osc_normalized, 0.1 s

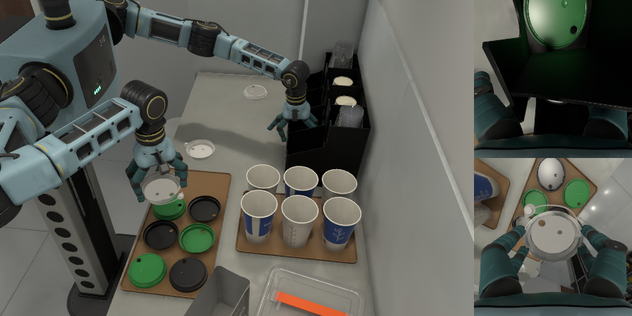R 335 -255 219, 1 0 -100, -83 -56 0, 81, tips 19 -48 132, 19 49 132, -19 49 131, -19 -49 131. L 649 172 55, 12 0 -99, 99 -9 12, 112, tips 18 56 131, 19 -92 115, -19 -41 131, -19 63 131. Base. Camera 591 -845 855, -10 74 -67, 99 13 0

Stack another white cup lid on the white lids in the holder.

[0.000, 0.000, 0.000, 0.000, 0.000, 0.000, -0.18, 0.000, 0.000, 0.000, 0.000, 0.000, 0.000, 0.000, 0.000, 0.000, 0.000, 0.000, 0.000, -0.031, -0.007, -0.007, 0.000, 0.000, 0.000, -1.00, 0.000, 0.000, 0.000, 0.000, 0.000, 0.000, 0.000, 0.000, 0.000, 0.000, 0.000, 0.000, 0.000, 0.000, 0.000]
